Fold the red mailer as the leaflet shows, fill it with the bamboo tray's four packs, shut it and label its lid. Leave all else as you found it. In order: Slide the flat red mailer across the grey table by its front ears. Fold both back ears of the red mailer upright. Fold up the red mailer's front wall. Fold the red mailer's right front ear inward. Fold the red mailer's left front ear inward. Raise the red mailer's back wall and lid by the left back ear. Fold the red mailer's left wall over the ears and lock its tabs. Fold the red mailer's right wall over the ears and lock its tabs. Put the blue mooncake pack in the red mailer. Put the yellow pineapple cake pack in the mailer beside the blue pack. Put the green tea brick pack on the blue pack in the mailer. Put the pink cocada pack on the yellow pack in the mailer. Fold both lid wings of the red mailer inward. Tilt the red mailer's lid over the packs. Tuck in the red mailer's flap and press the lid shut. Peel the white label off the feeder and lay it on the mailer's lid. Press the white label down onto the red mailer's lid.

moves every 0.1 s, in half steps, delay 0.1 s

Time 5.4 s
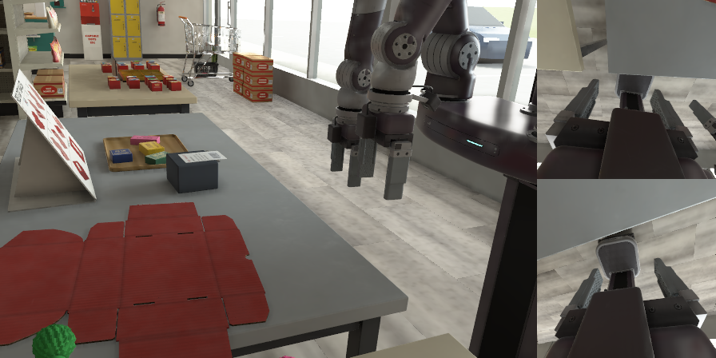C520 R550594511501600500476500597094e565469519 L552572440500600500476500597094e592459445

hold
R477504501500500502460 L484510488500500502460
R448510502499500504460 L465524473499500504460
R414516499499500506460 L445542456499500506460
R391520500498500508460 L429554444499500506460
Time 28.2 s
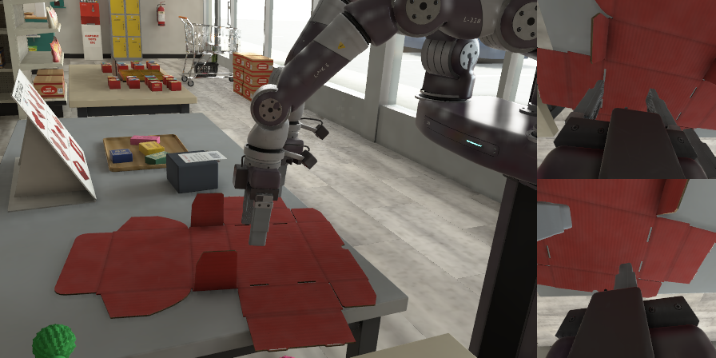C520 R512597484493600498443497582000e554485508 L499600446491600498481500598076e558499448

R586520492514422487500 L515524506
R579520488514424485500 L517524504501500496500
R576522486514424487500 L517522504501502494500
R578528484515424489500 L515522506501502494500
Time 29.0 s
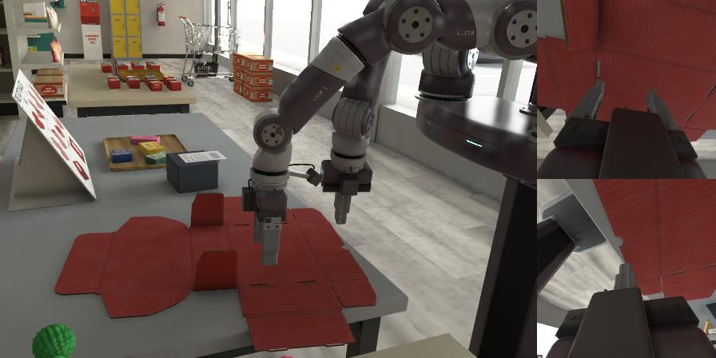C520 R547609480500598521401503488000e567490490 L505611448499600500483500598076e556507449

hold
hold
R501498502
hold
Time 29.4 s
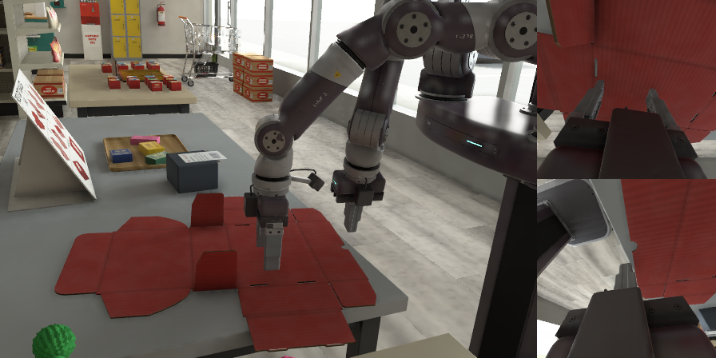C520 R550611480500597522402504483000e568491489 L506612448500600500483500599076e556507449

hold
R500500500
R498502500 L498500500
hold
hold
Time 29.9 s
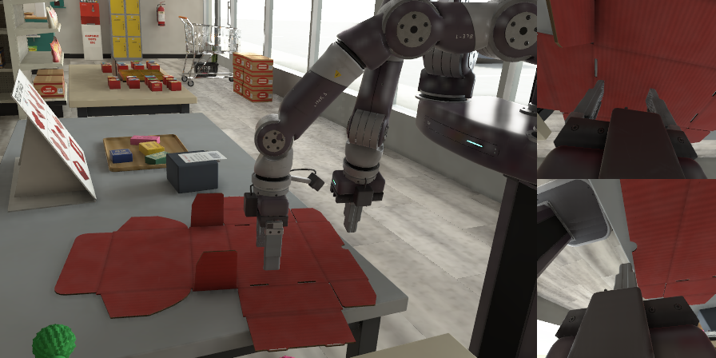C520 R549611480500598522402504483000e568491489 L505612448500600500483500599076e556508449

hold
R503518503 L503516503
R503536503502502500500 L505532503
R501534502 L503532503
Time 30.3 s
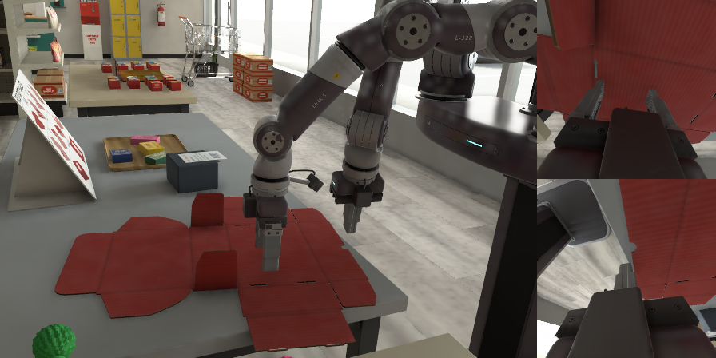C520 R550614480500597523401504483000e567495488 L506615448500600500483500599076e556510449

R502520500 L502520500
R501512502 L502514500498498500500
R500510500 L502520500
R494508501 L502522500500500500500
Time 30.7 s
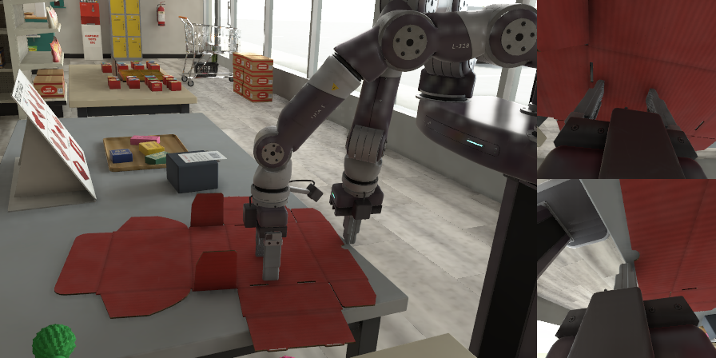C520 R550618480500597523401503484000e566498487 L506618448500600500483500599076e555513449

R490506500
R486506499
R484504498
R484498498500500502500
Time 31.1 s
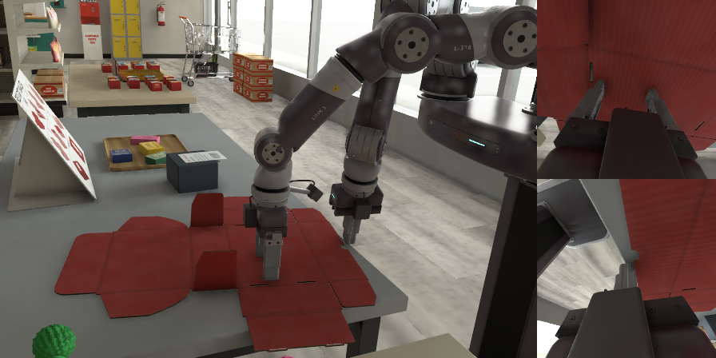C520 R549618480500597523401504484000e565498487 L506618448500600500483500599076e555513449

R487490501
R490480500
R488474499
R484466496498500501500
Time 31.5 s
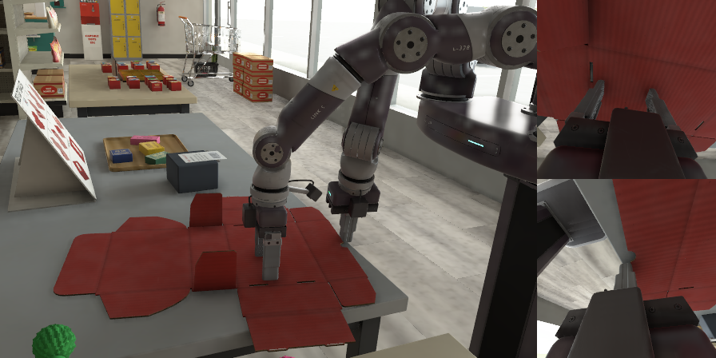C520 R548616480500597523401504484000e565496488 L505618448500600500482500598076e555513449

R479460495494500501500
R473458493492500500500
R467458492487500501500
R462462495485500501500
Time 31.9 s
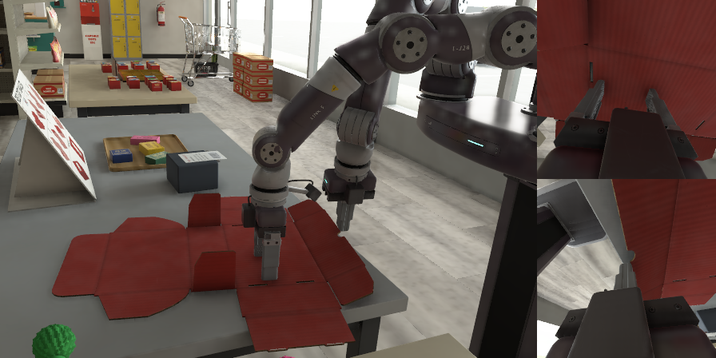C520 R544609480501598520401504483000e564489492 L505617448499600500482500598076e555513449

R457468498485500503500
R454476501487500503500
R450486502485500503500
R442498502482502500500
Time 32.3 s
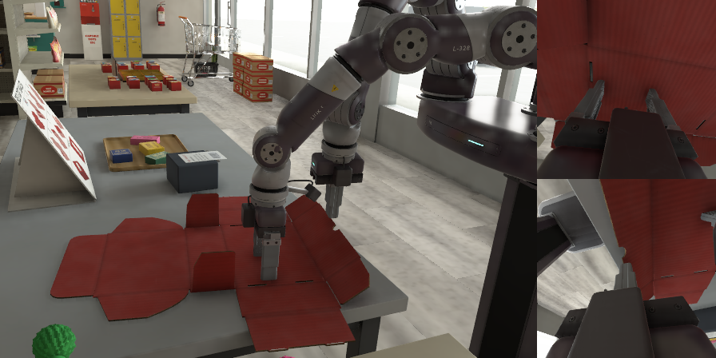C520 R537603479501600509402503483000e561486498 L505618448499600500482500598076e555513449

R435506503478500499500 L510522500
R432514500475500500500
R437518495477500501500
R456516493485500501500
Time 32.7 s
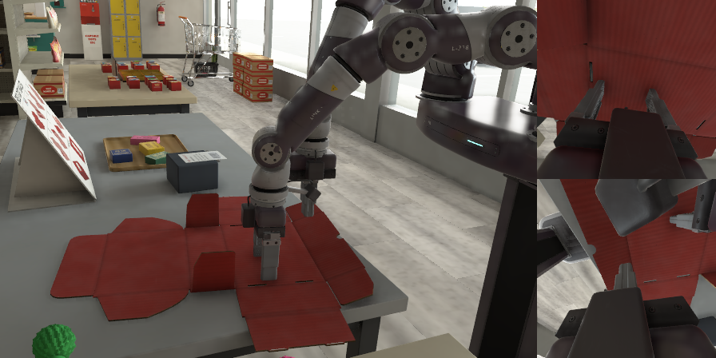C520 R523605479502600493401501483000e553490505 L505618448499600500482500598076e555513449

R479512495494500501500
R488510497
R490510498
R490512498
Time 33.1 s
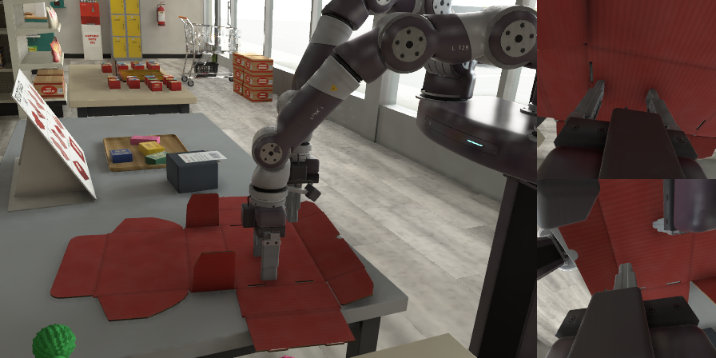C520 R518608478502599488401500483000e550494505 L505618448499600500482500598076e555513449

R490512498
R490512498
R492514500
R492514500
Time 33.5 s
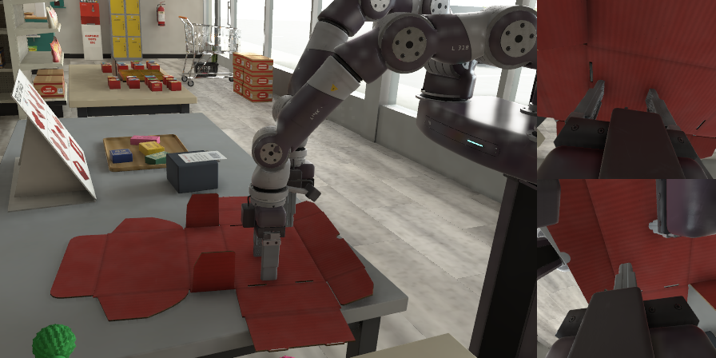C520 R516611478502599488401500483000e549497505 L505618448499600500482500598076e555513449

R494512499
R496508499
hold
R500500500
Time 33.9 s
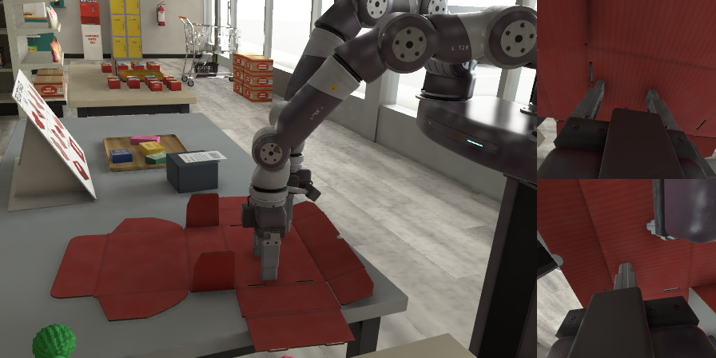C520 R515613478502599488401500483000e548499505 L505618448499600500482500598076e555513449

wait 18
R498500500
hold
hold
hold
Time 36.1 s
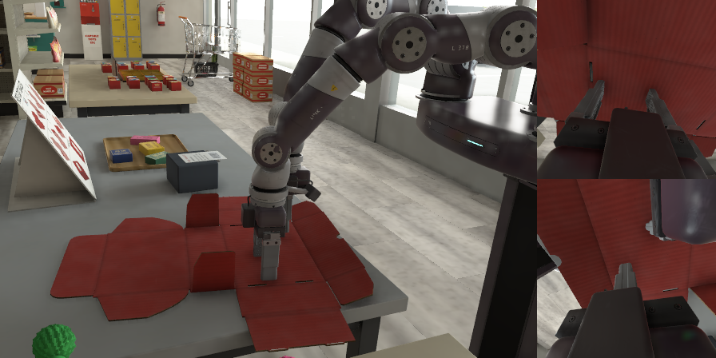C520 R514613478502599488401500483000e548499505 L505618448499600500482500598076e555513449

R522488503506504499500 L510514500
R546472507515508499500 L508506502500500498500
R573454514523512499500 L508498502
R593444516529514499500 L506490501
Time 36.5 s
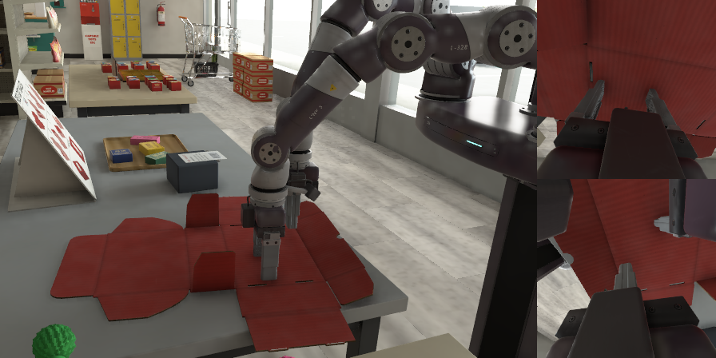C520 R523609479502600497401502488000e553492502 L505617449500600500482500598076e555512449

R607452516533508500500 L504482501500498500500
R608472512535498500500 L500476500
R585500504527486500500 L498476500500498502500
R556520497518480502500 L498480500
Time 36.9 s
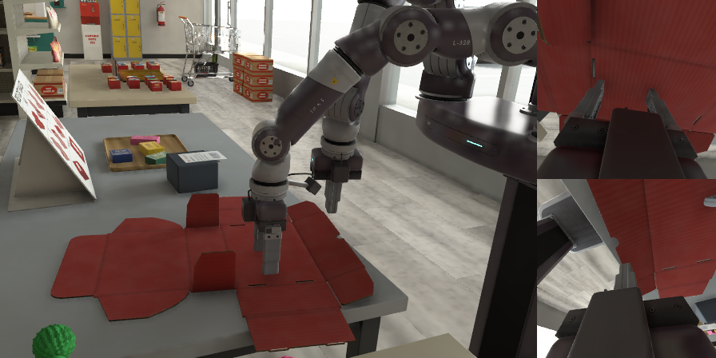C520 R543602481500598519401503488000e566484495 L505613448500600500480500598076e556509449

R530520497508484500500
L500496502
Re493498488 L501498502
R502500500500500500500
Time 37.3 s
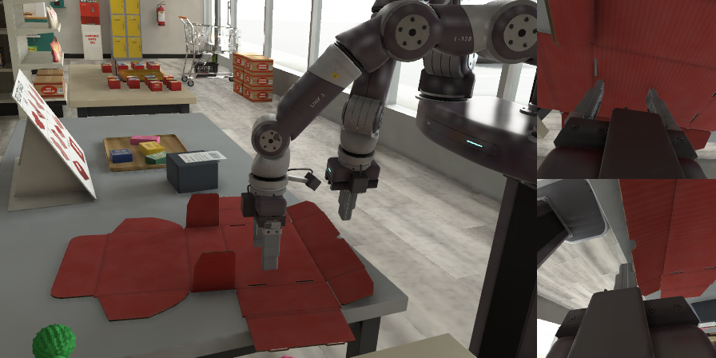C520 R546605481499597523402503481000e567486492 L505612449500600500480500598076e556508449

R504500501
hold
hold
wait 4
R503514503 L502516500
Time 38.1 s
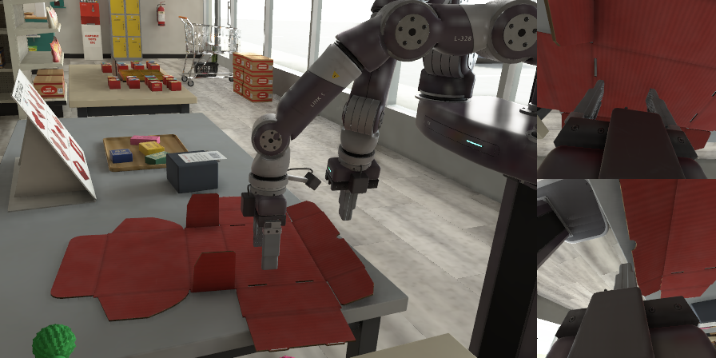C520 R546605481499597523402503481000e567486491 L505612449500600500480500598076e556508449

R503528503 L502534500500498500500
R502534500 L502534499
R502534500 L500522500
R504534501 L502516500500500500500
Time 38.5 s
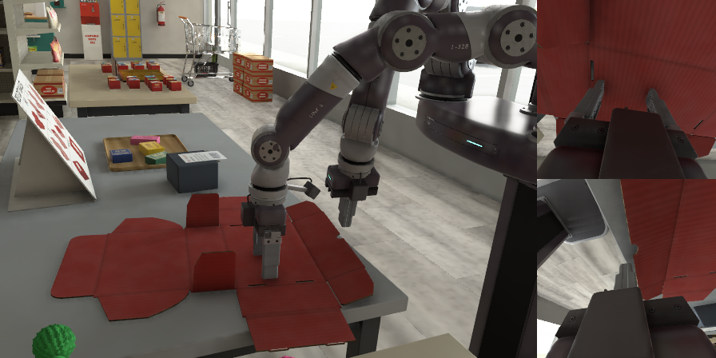C520 R547611481499597523402503481000e566492489 L505617448500600500479500598076e555513449

R500532500 L502522500
R492520500
R484506498
R484494496498500500500
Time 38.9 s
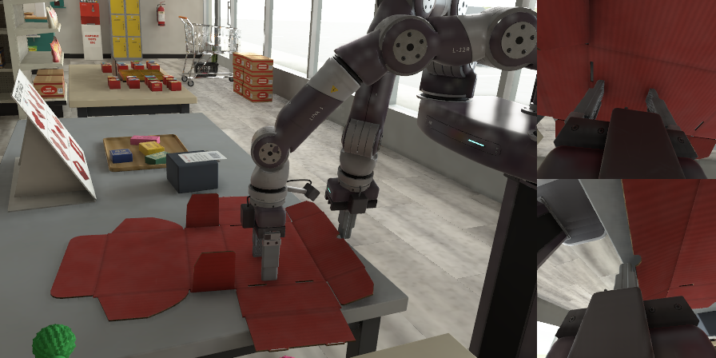C520 R546616481499597523402503481000e564496488 L504618448500600500479500598076e555514449

R488486497
R488480497496500499500
R484478496494500499500
R480476497492500500500
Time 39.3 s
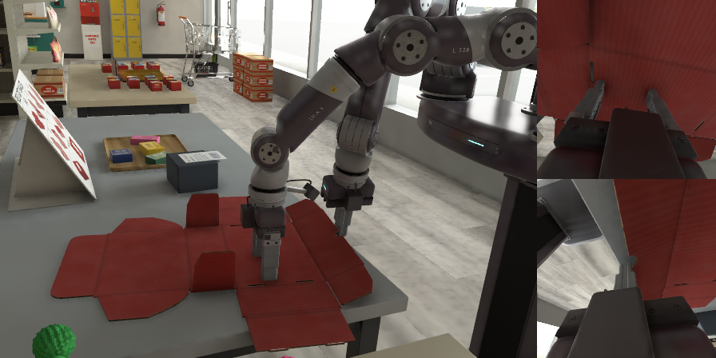C520 R544613481499598521402504481000e563493490 L504618448500600500479500598076e555514449

R474472498490500500500 L504522501
R467470498488500499500
R461470499488500499500
R456474502488500499500
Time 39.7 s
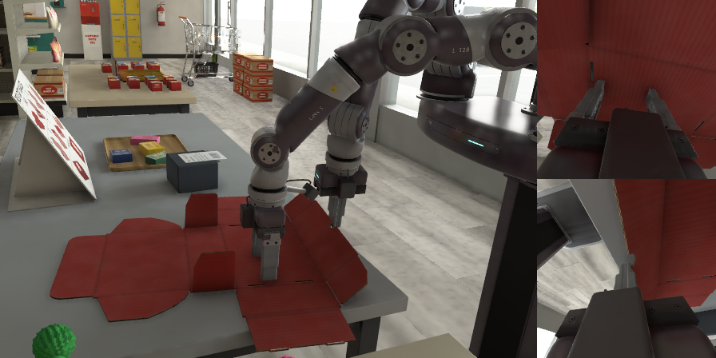C520 R540608480500599514402503480000e561488495 L504617448500600500479500598076e555514449

R454478503486500499500
R444484503484502500500
R434492500479502501500
R429506497477500501500
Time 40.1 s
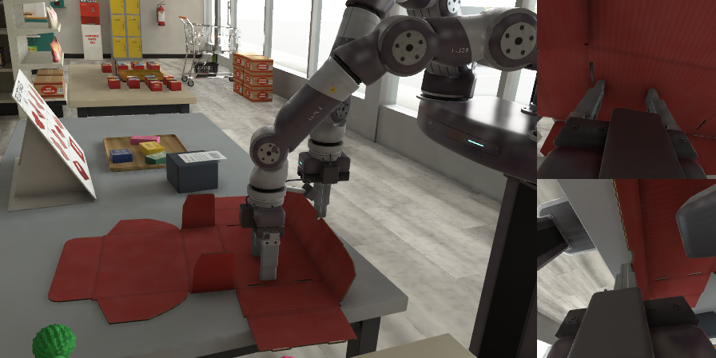C520 R530604480502600503402502480000e556487501 L504618448500600500478500598076e555514449

R429516495478500499500
R448518495484500500500
R466518496491502502500
R480516497
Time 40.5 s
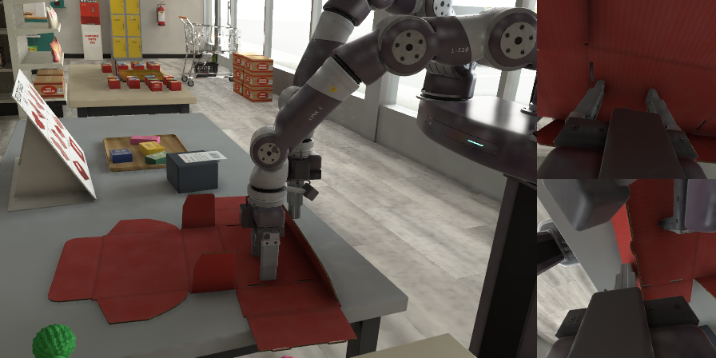C520 R519606479503599490402501480000e550491505 L504618448500600500478500598076e555514449

R484516498
R488516499500500500500
R490516500
R492518500
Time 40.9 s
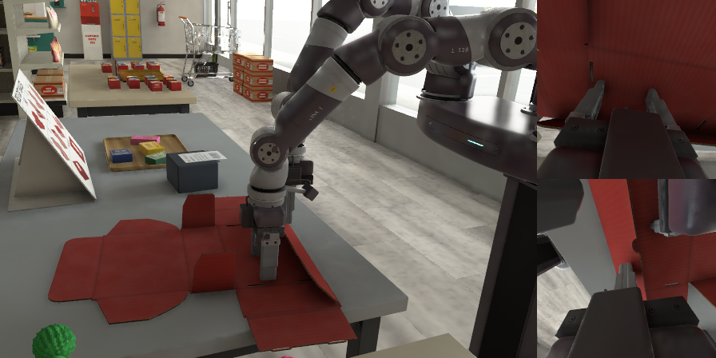C520 R515609478502599488402500480000e548495505 L504618448500600500478500598076e555514449

R490520500
R490524500
R492526500
R494524501
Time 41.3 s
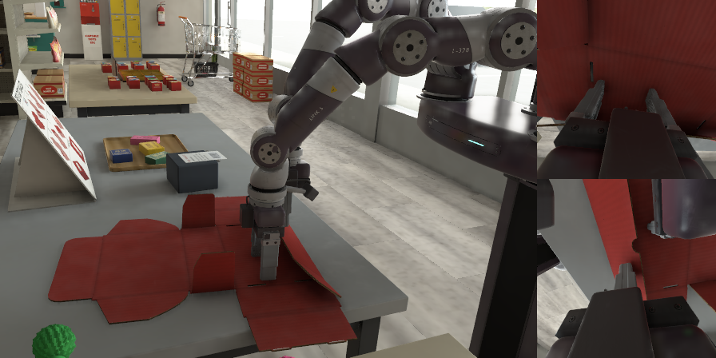C520 R514610478502599488402500480000e547497505 L504618448499600500478500598076e555514449

hold
hold
hold
hold
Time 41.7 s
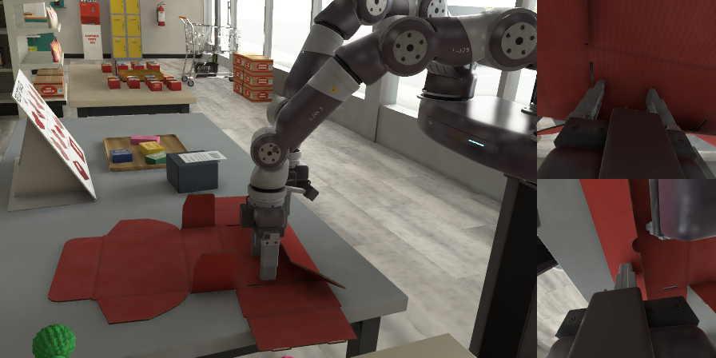C520 R513611478502599488402499480000e547498505 L504618448499600500478500598076e555514449

hold
hold
hold
hold
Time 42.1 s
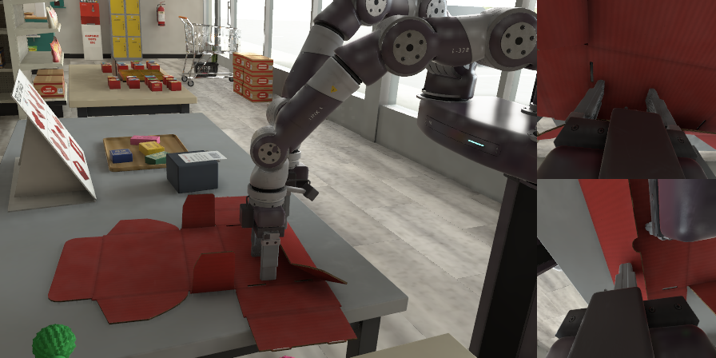C520 R513612478502599488402499480000e547498505 L504618448499600500478500598076e555514449

hold
hold
hold
R500514502
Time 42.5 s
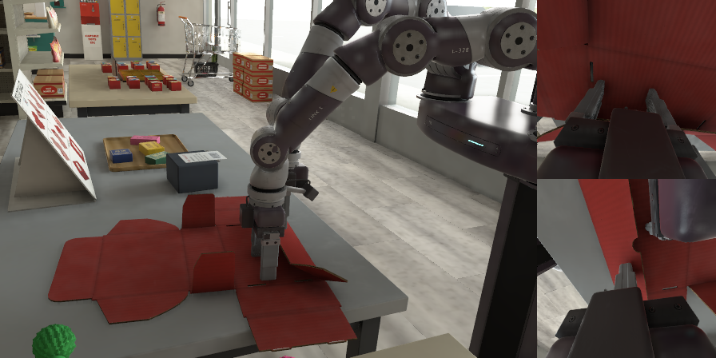C520 R513612478502599488402499480000e547498505 L504618448499600500478500598076e555514449

hold
hold
hold
hold
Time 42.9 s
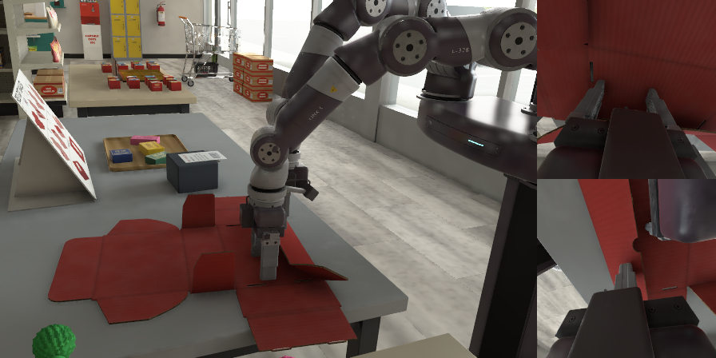C520 R513612478502599488402499480000e547498505 L504618448499600500478500598076e555514449

hold
hold
hold
hold
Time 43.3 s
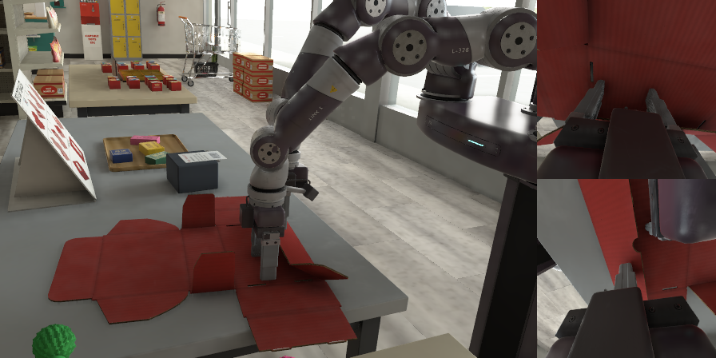C520 R513612478502599488402499480000e547498505 L504618448499600500478500598076e555514449

hold
hold
hold
hold
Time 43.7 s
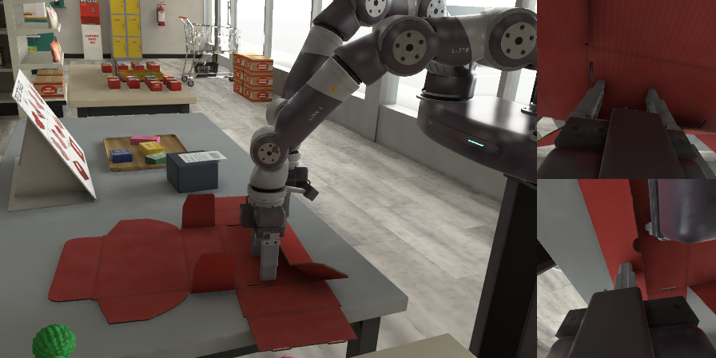C520 R513612478502599488402499480000e547498505 L504618448499600500478500598076e555514449

hold
hold
hold
hold
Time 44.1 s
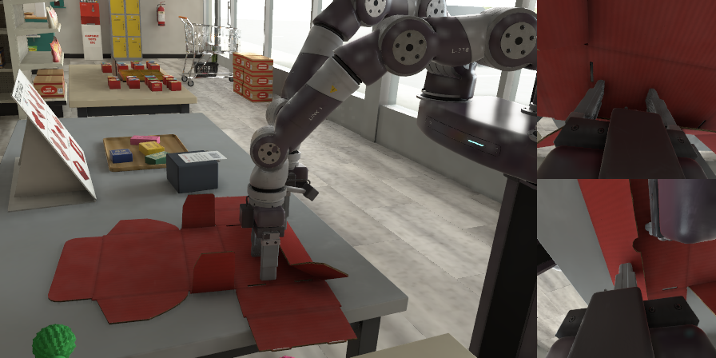C520 R513612478502599488402499480000e547498505 L504618448499600500478500598076e555514449

hold
R501494504503516495500
R500472508507534487500
R498446510511552482500
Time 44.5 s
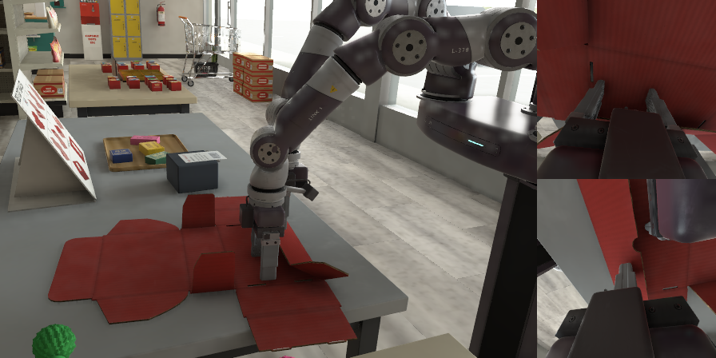C520 R514610478504599490401502488000e547497505 L504618448500600500478500598076e555514449

R499426514513568481500
R507428529514576483500
R517444547514578485500
R528468573515580491500
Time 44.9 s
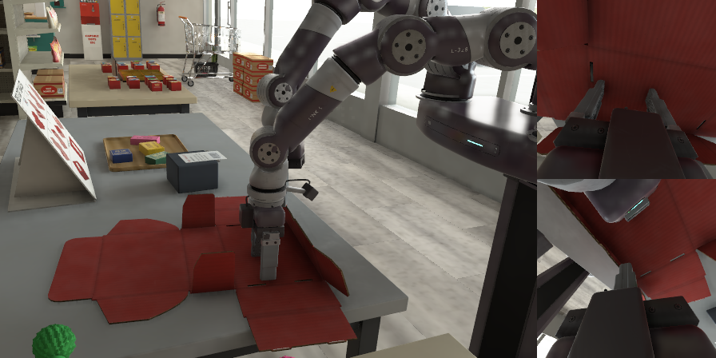C520 R514597483512599495408513536000e549488509 L504618448500600500478500598076e555514449

R537488591515580497500
R543496603516580502500
R544502606518580502500
R542520599516574502500
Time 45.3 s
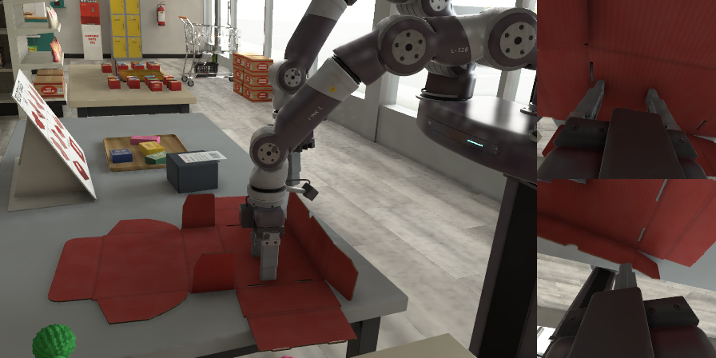C520 R521594502511599498443508582000e552479519 L504618448500600500478500598076e555514449

R535546585514564501500
R520582552508540500500
R503608519504516501500
R472590497500504510500
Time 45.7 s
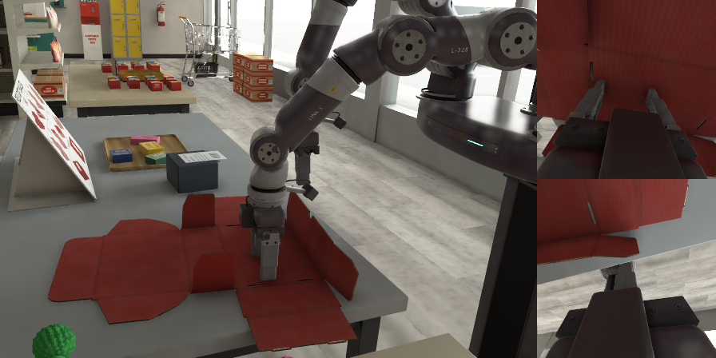C520 R527607516510599502476501597000e546488522 L504618448500600500479500598076e555514449

R441552490495502519500
R425518486487500518500
R422502481479500509500
R432494465479500501500
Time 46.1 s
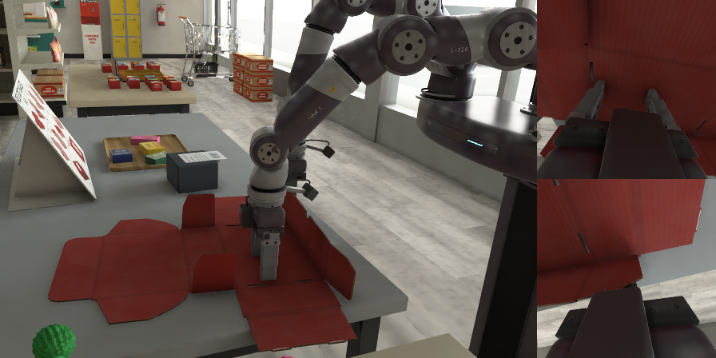C520 R515616514501600496477504597000e541496524 L504618448500600500479500598076e555514449

R443490447484500496500
R461490431493500494500
R479492425499500494500
R502496424508498492500
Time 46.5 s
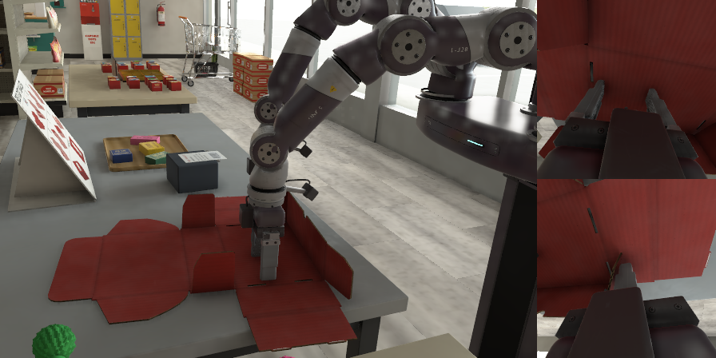C520 R505615504503599487478513597000e540499522 L504618448500600500479500598076e555514449

R520500427513498489500
R540506438515498491500
R553508451514500495500
R555506468509500498500
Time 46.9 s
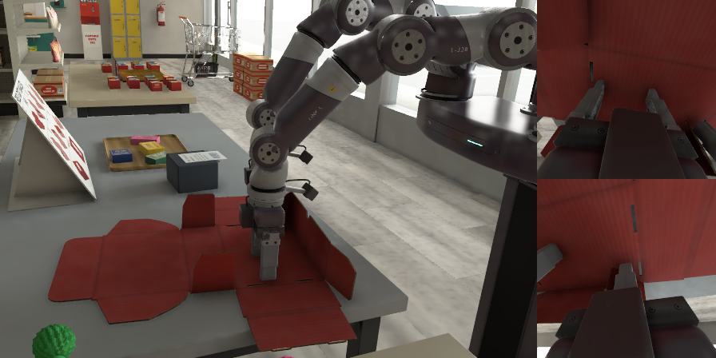C520 R510615489510599497477506597000e543503508 L504618448500600500479500598076e555514449

R545504482
R524502494
R513502499
R506502501
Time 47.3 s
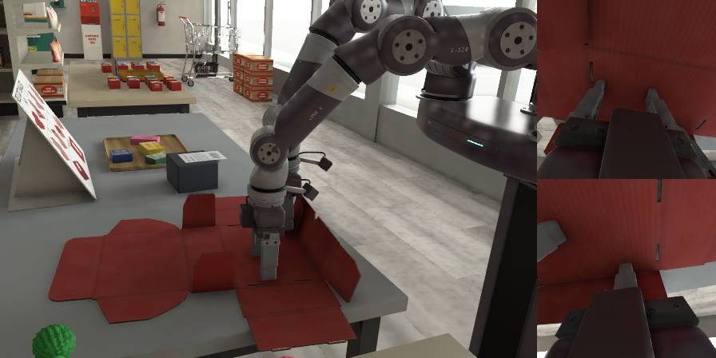C520 R517616485510600499477503597000e545501505 L504618448500600500479500598076e555514449

hold
hold
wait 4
R500502502
R478498497502500500500
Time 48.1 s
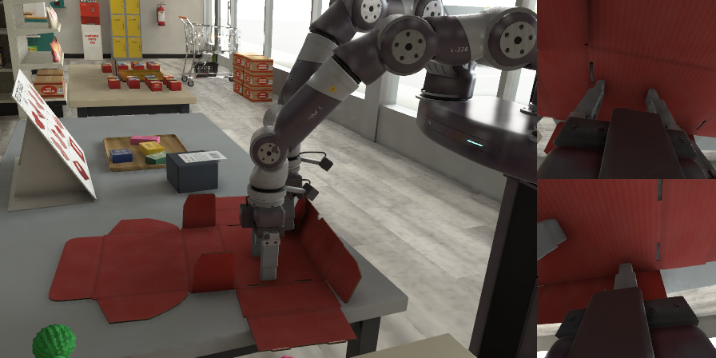C520 R517616485510599499477503597000e545501505 L504618448500600500479500598076e555514449

R452494492501500504500
R437490489501500506500
R437490489502500507500 L506518499
R439490489502500507500 L503502497500498498500
